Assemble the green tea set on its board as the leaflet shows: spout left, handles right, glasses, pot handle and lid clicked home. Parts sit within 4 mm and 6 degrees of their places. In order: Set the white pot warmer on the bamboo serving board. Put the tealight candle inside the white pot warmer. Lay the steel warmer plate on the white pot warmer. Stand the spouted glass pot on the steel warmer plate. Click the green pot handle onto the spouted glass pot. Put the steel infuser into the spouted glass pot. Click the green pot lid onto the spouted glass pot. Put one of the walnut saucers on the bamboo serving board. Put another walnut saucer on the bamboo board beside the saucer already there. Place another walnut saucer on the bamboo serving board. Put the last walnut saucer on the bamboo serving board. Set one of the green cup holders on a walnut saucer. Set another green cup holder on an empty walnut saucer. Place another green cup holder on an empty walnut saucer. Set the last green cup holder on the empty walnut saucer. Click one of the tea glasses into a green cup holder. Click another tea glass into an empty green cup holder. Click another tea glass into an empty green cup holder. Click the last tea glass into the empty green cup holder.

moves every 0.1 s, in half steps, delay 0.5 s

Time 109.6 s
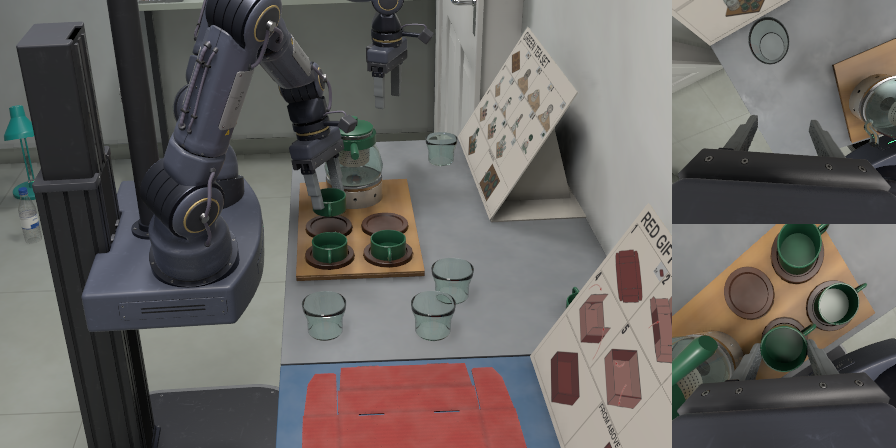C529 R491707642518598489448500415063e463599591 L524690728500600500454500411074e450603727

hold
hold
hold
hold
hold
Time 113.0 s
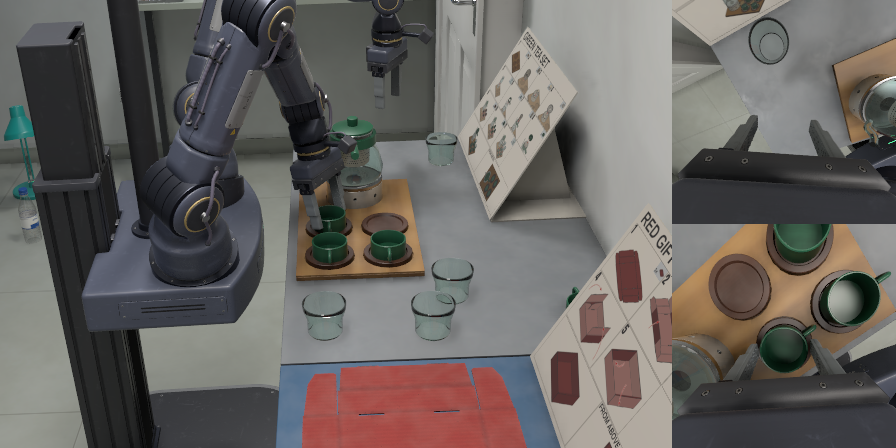C529 R490716642518598489448500415074e467601597 L524690728500600500455500411074e450603727

R508374491500500500511 L584534483501464498500
R531394474498500499500 L555528489500474497500
R558424455 L529522494500486497500
R582472439497500497500 L511514499
R595508427495502496500 L504508498501498498500
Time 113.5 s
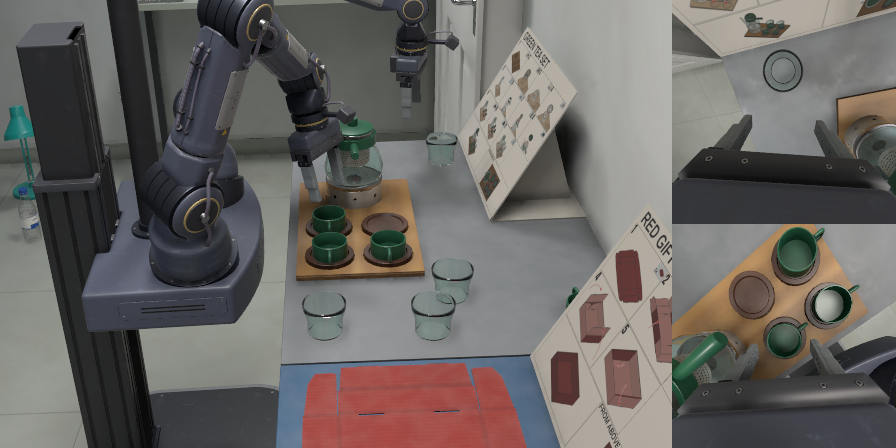C529 R491695642518598489448500415074e455597584 L542697725500600500480500402090e471613725

R602528422497500495500
R604534423497500495500 L498502499500500500500
R602534422497500495500
R601534423497500495500 L497498500
R600532425498500493500
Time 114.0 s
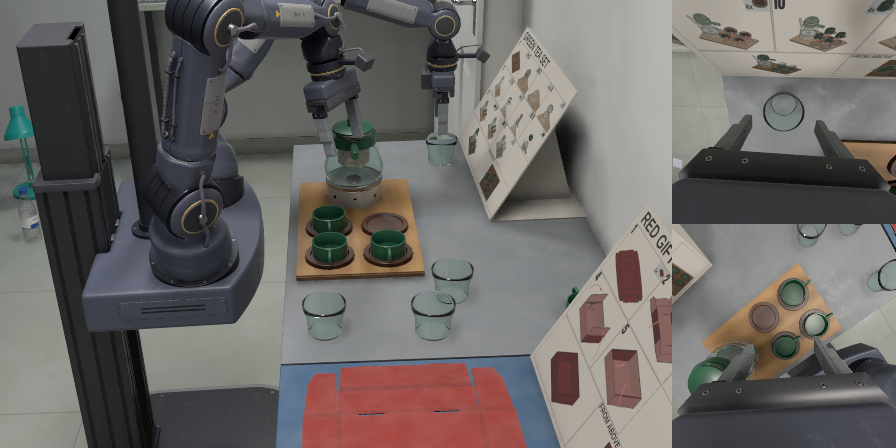C529 R505676632519597488448500415085e451597577 L553703723500600500496500400090e479619723

R604534423498500493500
R604534423497500495500e563530494
R602534425497500495500e568536492
R604534423497500495500
R604534423498500493500
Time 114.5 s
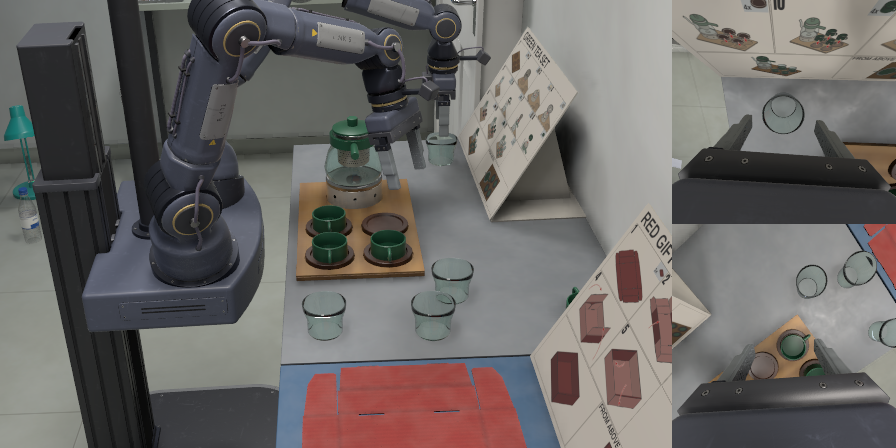C529 R532685612523596486447500415085e461600576 L553704723501600500497500400090e479619723

R602534425498500493500
R602534425497500495500
R601534426497500495500
R601534426497500495500
R592530434498500493500
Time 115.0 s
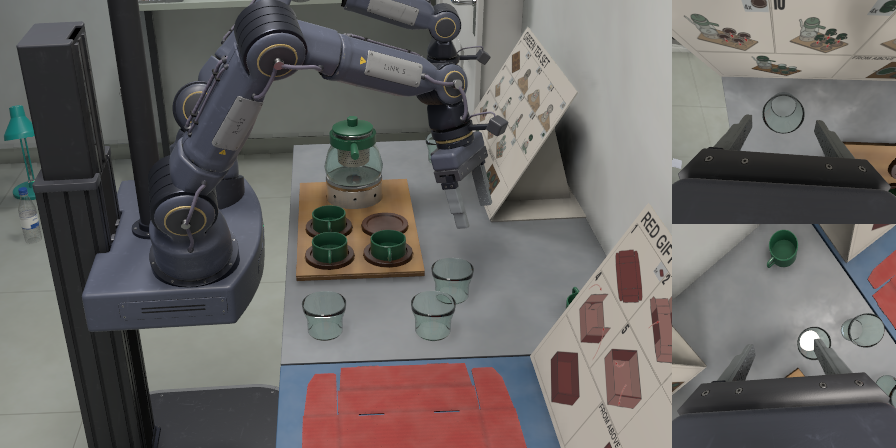C529 R556693594526595483447499415085e475607575 L553704723501600500497500400090e478619723

R578528443498500493500
R554524462
R531522479
R514514493
R504508498
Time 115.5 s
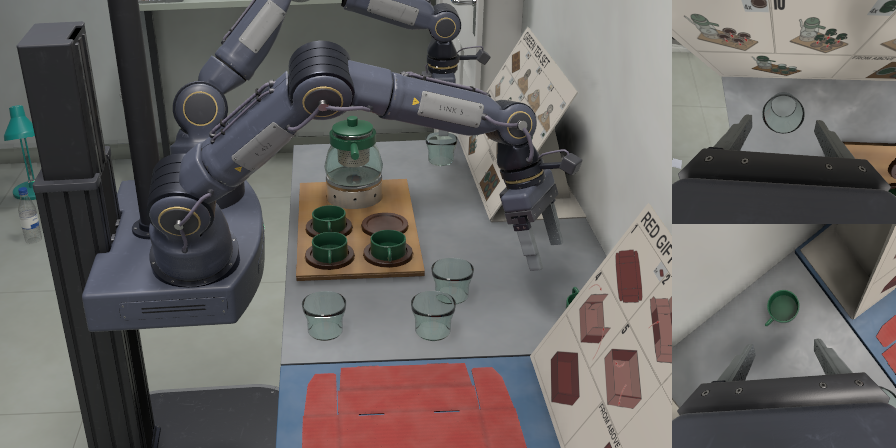C529 R586703572529594481447499415085e496627572 L553704723501600500497500400090e478618723

R500504500
hold
hold
hold
hold
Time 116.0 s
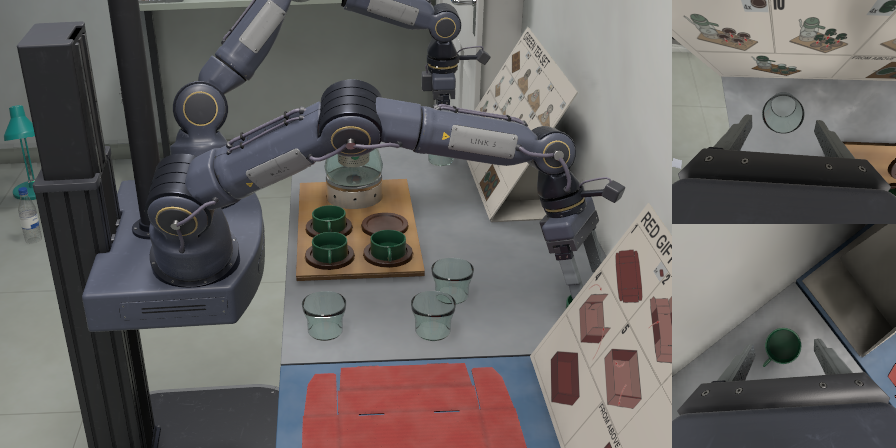C529 R597709565531593481447500415085e501636572 L553704723500600500497500400090e478618723

hold
R497498503
hold
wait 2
R497522503498502499500
R499544504
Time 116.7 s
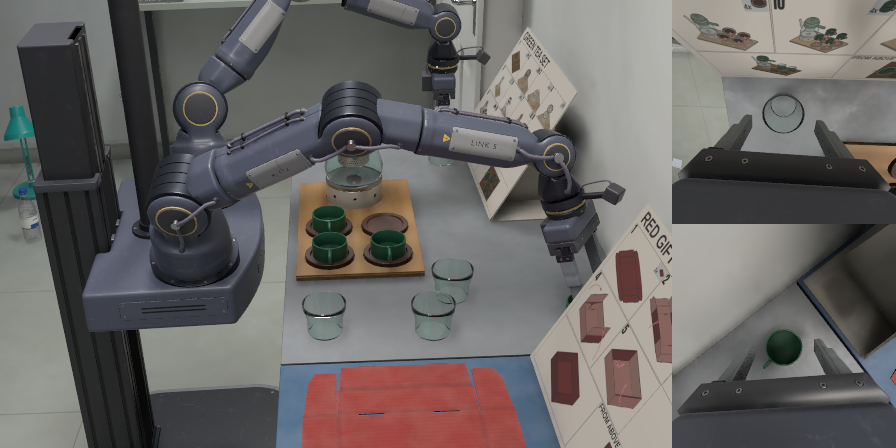C529 R597710565532593480447500415085e502637572 L553704723500600500497500400090e478618723

R499552504
R497540500
R496524499
hold
hold
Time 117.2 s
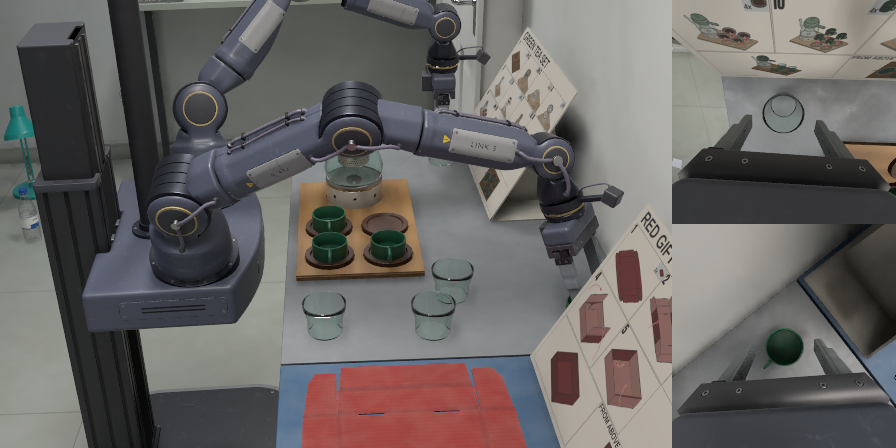C529 R597713565532593480447500415085e502637572 L553704723500600500497500400090e478618723

R497498500500500500471
hold
hold
hold
hold
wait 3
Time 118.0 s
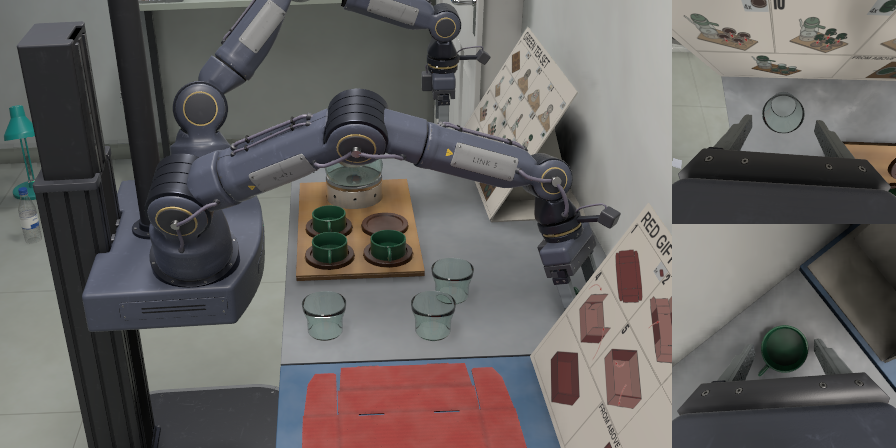C529 R597720565532593479447500415085e504640573 L553704723500600500497500400090e478618723

hold
R499498502500500500490
hold
hold
R498498499
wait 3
